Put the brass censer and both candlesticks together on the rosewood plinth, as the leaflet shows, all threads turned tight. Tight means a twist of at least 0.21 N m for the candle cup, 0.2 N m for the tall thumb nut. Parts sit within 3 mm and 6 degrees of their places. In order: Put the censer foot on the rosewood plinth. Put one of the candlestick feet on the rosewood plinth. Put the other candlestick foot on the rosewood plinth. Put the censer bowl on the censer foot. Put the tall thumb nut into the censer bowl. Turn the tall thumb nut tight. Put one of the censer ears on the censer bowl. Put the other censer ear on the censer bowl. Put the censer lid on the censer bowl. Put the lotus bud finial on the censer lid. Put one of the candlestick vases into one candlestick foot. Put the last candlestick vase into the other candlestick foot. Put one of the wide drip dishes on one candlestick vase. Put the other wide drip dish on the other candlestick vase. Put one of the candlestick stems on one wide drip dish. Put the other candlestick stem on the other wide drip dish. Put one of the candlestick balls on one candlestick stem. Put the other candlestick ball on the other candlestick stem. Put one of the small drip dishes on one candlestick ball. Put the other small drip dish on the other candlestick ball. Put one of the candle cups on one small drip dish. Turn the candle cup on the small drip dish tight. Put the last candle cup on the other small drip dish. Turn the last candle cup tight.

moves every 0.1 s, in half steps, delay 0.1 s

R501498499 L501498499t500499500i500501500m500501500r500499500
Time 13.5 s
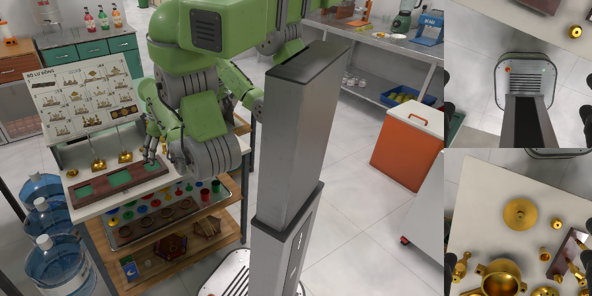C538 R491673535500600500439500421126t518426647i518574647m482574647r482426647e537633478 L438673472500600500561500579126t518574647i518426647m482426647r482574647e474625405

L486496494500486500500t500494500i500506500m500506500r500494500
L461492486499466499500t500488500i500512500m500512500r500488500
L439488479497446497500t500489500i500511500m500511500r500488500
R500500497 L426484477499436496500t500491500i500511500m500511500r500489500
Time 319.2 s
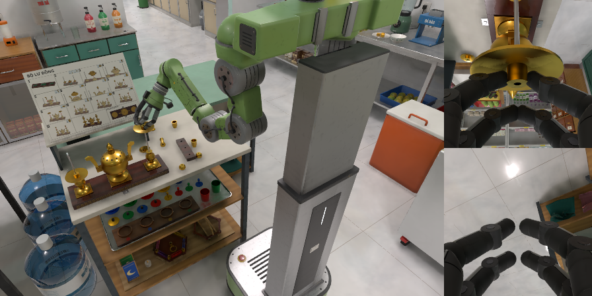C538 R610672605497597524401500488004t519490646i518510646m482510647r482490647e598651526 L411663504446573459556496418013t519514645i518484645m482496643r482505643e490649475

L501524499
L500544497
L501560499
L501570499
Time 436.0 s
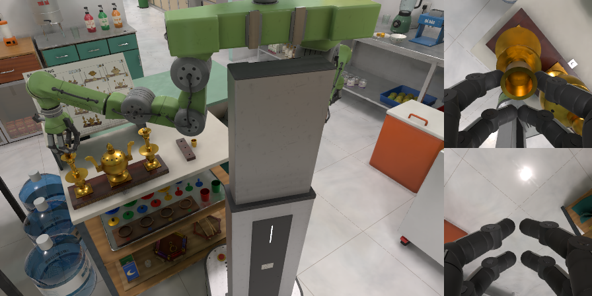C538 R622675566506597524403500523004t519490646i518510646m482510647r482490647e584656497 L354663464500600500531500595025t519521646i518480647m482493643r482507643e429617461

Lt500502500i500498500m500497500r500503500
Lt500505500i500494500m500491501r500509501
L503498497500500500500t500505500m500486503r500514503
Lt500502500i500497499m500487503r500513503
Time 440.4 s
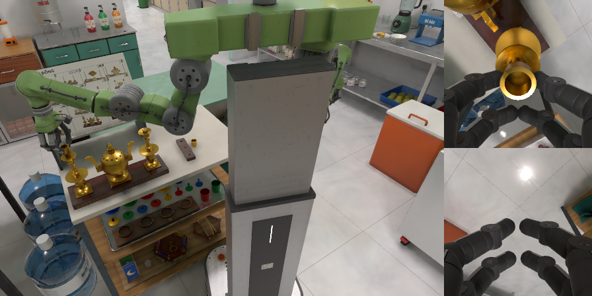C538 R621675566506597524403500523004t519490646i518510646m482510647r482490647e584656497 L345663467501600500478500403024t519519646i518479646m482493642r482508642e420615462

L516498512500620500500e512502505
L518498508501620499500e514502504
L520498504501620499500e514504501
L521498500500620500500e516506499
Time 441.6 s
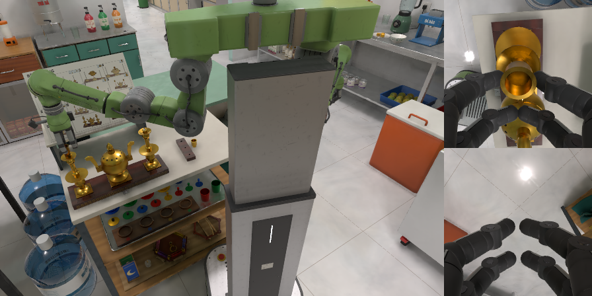C538 R622675566506597524403500523004t519490646i518510646m482510647r482490647e584656497 L353663467500600500465500594024t519520646i518480646m482493642r482508642e428618462

L498498480500618500500t500501500i500499500m500499500r500501500e499490493
L498500486500582500500t500501500
L499498493500538500500t500501500i500498500m500498500r500502500
L502498496500508500500t500502500i500498500m500497500r500503500
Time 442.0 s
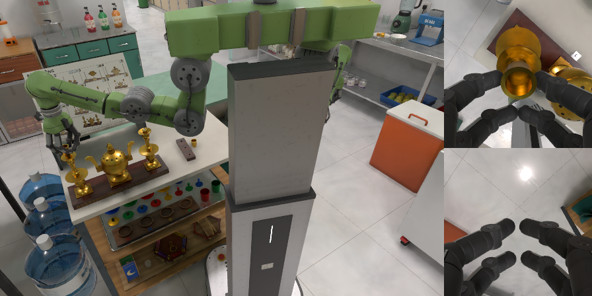C538 R622675566505597524403500523004t519490646i518510646m482510647r482490647e584656497 L353663464500600500540500592028t519522647i518478647m482493642r482508642e428617461

L501498499t500504500i500496500m500494501r500506501
Lt500506500i500496500m500487503r500512503
Lt500503500m500486503r500513503
Lm500489503r500511503
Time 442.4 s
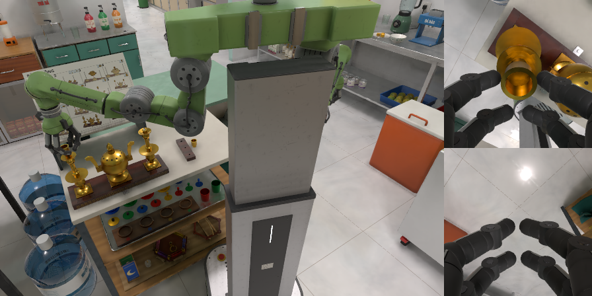C538 R621675566506597524403500523004t519490646i518510646m482510647r482490647e584656497 L353663464500600500543500590035t519526647i518475647m482486643r482515644e428616460

L503498503500470500500m500493502
L505498512500424500500r500504501
L505498517501390501500
L502500517501380501500m500499500
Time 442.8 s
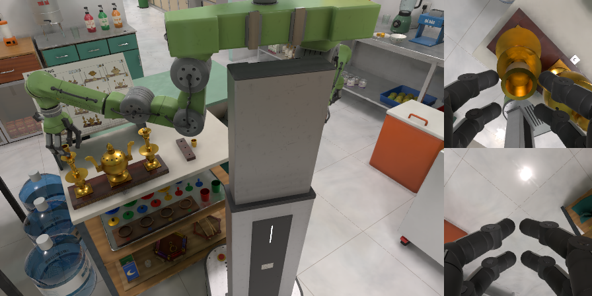C538 R621675566506597524403500523004t519490646i518510646m482510647r482490647e584656497 L353663465500600500521500598038t519527647i518474647m482475647r482525646e428618461

L498500515500380500500m500499500
L494498514500380500500e488508508
L489498512500380500500e487498506
L490498509500380500500e486496505
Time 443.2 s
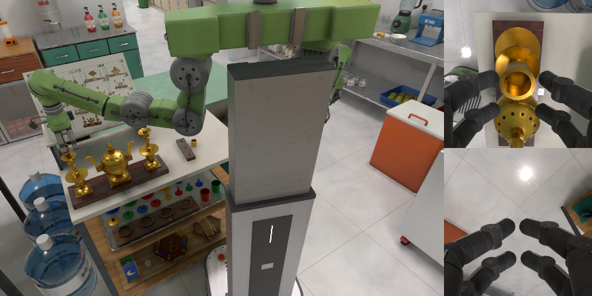C538 R622675566506597524403500523004t519490646i518510646m482510647r482490647e584656497 L353663469500600500440500580038t519527647i518474647m482474647r482526647e426622462

L487498506500380500500e483500505
L486498502500380500500e481502503
L483498499500380500500e482502500
L483498493500378500500e483502499
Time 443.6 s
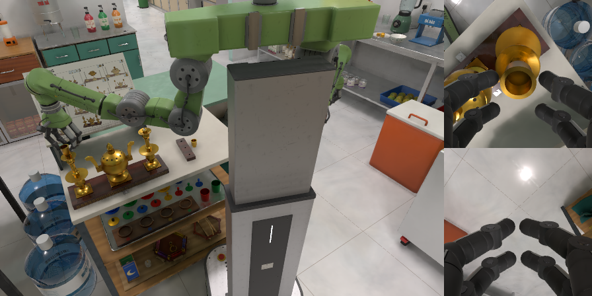C538 R622675566506597524403500523004t519490646i518510646m482510647r482490647e584656497 L350663471500600500400500507038t519527647i518474647m482474647r482526647e423622463

L485498489500378500500e485500498
Re495484491 L488498487500380500500e489500497
L490498485499380501500e490502495
L491498484499380501500e493504495
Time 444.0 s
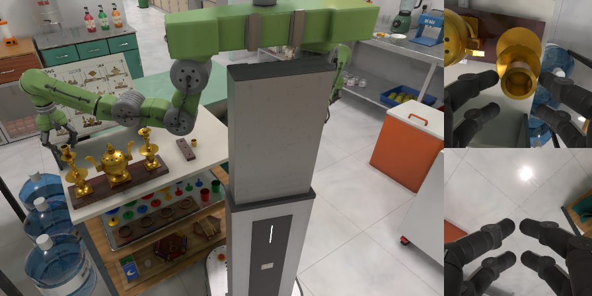C538 R621675566505597524403500523004t519490646i518510646m482510647r482490647e583655497 L346663469501600500430501429038t519527647i518474647m482474647r482526647e419622463

L497502481500380500500e496506493
L501496480500380500500e500502492
L505498479500380500500e503502492
L507498481500380500500t500499500m500501500r500499500e506502492
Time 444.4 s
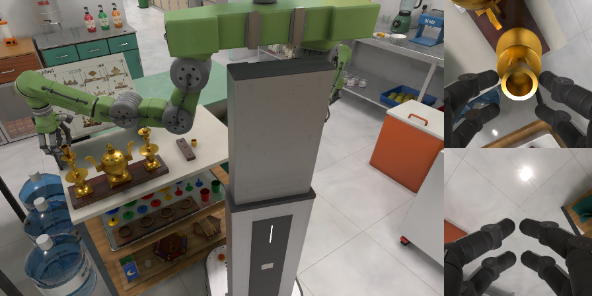C538 R621675566506597524403500523004t519490646i518510646m482510647r482490647e583655496 L345663466500600500507500400038t519527647i518474647m482474647r482526647e418622461

Re500502500 L511498482500380500500t500498500i500502500m500502500r500498500e510500494
Re500504500 L514498485500380500500t500495498i500508498m500508498r500493498e514496495
L512498489500410500500t500497500i500503500m500503500r500498500e513500497
L507498493500456500500t500496500i500504500m500504500r500496500e507502499
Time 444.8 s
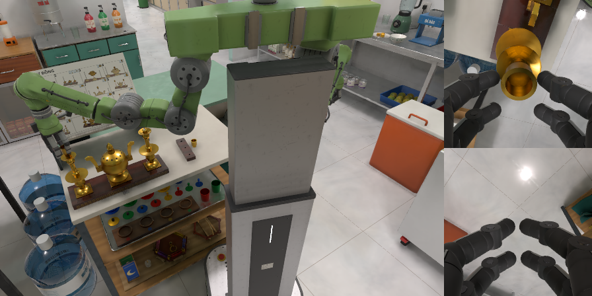C538 R621675566506597524403500523004t519490646i518510646m482510647r482490647e583655497 L346663462500600500580500440033t519525646i518476646m482476646r482524646e420622460

Li500503501m500503501r500497501e503502500
Lt500496500i500504500m500504500r500496500
L501498499500500500500t500501500i500499500m500504500r500496500
Lt500498499i500504499m500503499r500497499
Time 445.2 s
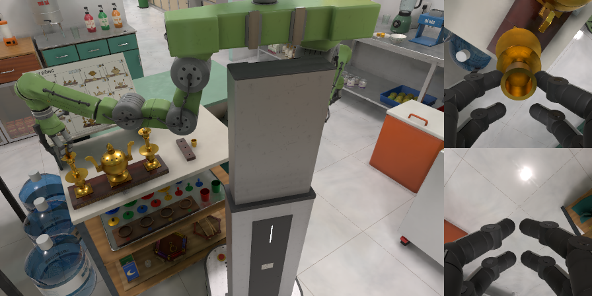C538 R621675566506597524403500523004t519490646i518510646m482510647r482490647e583655497 L347663462500600500590500456027t519522647i518479647m482481647r482520646e421622460

Lt500494498i500509497m500507497r500493497
Lt500490497i500514496m500511496r500489496
L499498501500530500500i500513495
L494498505500576500500t500490497i500514496m500507498
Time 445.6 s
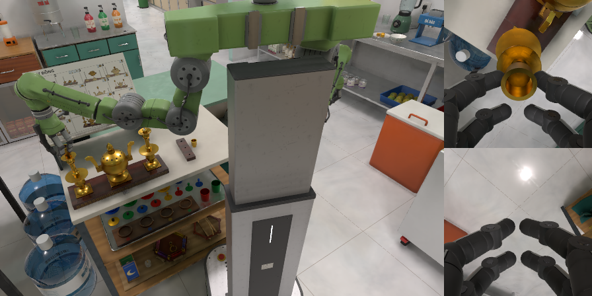C538 R621675566506597524403500523004t519490646i518510646m482510647r482490647e583655497 L347663462500600500589500455024t519521646i518480646m482490643r482510643e421622460

L491498511501610501500m500503499r500497499
L492498512501620501500
L495498515500620500500
L499498517500618500500
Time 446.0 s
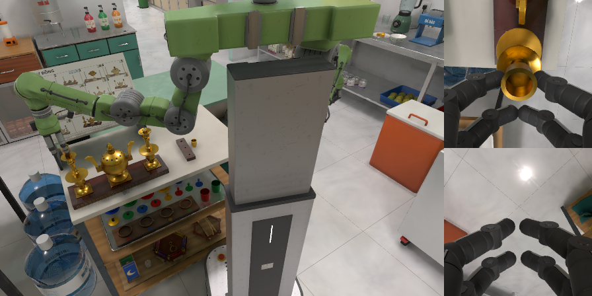C538 R621675566506597524403500523004t519490646i518510646m482510647r482490647e583655497 L345663464500600500544500410024t519520646i518481647m482493643r482508643e420619461

L502498517501620501500
L506498516501620501500e507496507
L510498515500620500500e508504506
L513498512500620500500e511504506
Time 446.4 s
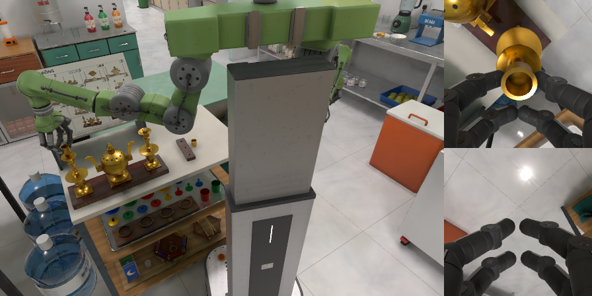C538 R621675566506597524403500523004t519490646i518510646m482510647r482490647e583655497 L345663468500600500462500408024t519521646i518481647m482493643r482508643e420615462

L516498509500620500500e514502504
L519498507500622500500e515502502
Re500502500 L520498504500622500500e517500501
L520498498500620500500e517504498
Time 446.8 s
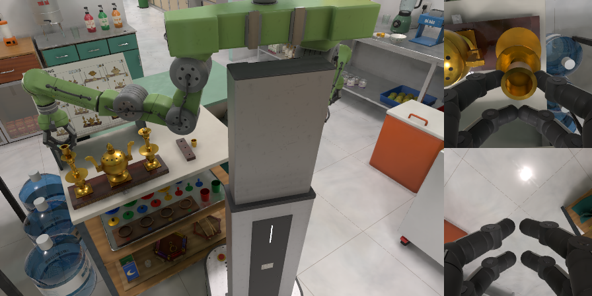C538 R621675566506597524403500523004t519490646i518510646m482510647r482490647e583655497 L348663470500600500405500468024t519521646i518481647m482493643r482508643e423616463

L520498495500620500500e516508497
L519498491501620499500e514510495
L516498488501620499500e513506494
L514498485500620500500e512504495
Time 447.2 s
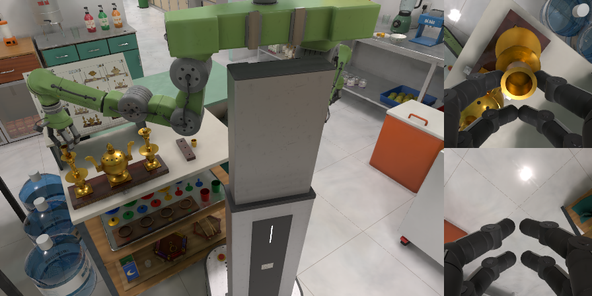C538 R621675566506597524403500523004t519490646i518510646m482510647r482490647e583655497 L352663470500600500414500551024t519520646i518481647m482493643r482508643e426617463

L511498482500622500500e510500494
L508500482500620500500t499491497e507502493
L504498480500622500500t500496499i500507498m500501500r500499500e502500493
L500498482500620500500t500501500i500500501m500499500r500501500e499494493
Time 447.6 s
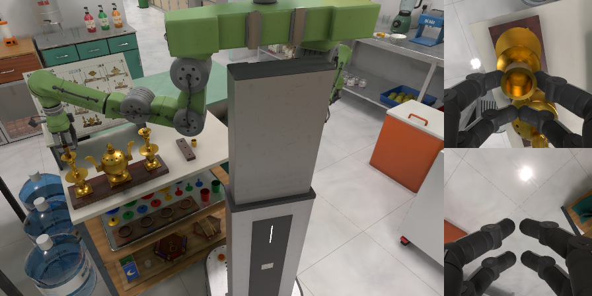C538 R621675566506597524403500523004t519490646i518510646m482510647r482490647e583655497 L354663467500600500482500598024t519520646i518480647m482493643r482508643e428618462

L498500486500592500500i500499500
L499500493500544500500t500502500i500498500m500498500r500502500
L503498497500512500500t500502500i500498499m500497500r500503500
Lt500503500i500497499m500496500r500504500
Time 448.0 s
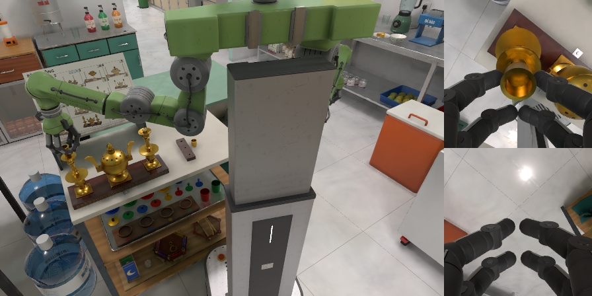C538 R621675566506597524403500523004t519490646i518510646m482510647r482490647e583655497 L353663464500600500542500591028t519522646i518478647m482492643r482509643e428617461

L501498499t500505500i500495499m500487502r500512502
Lt500503500i500496500m500486503r500513503
Li500498500m500488503r500512503
Lt499500500m500493502r500507502
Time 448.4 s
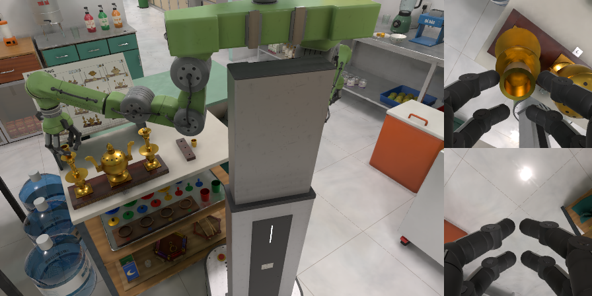C538 R622675566506597524403500523004t519490646i518510646m482510647r482490647e583655497 L353663464500600500543500590037t519526647i518474646m482482644r482519644e428617461

L504498502500470500500m500496501r500504501
L507498507501424499500
L503500513500392500500
L501500516500382500500m500499500
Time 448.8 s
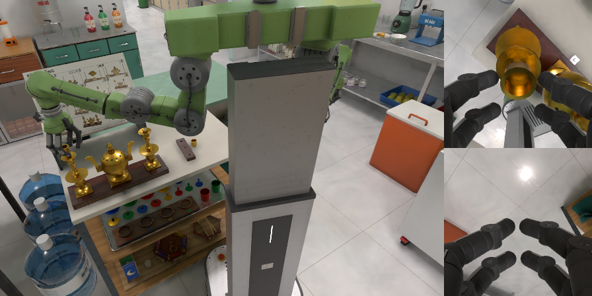C538 R621675566506597524403500523004t519490646i518510646m482510647r482490647e583655497 L354663465500600500520500598037t518527647i518474647m482475646r482525646e428618461

L498498515500380500500
L494498514500380500500e490512506
L491498514500380500500e488504508
L488498511500380500500e487498506
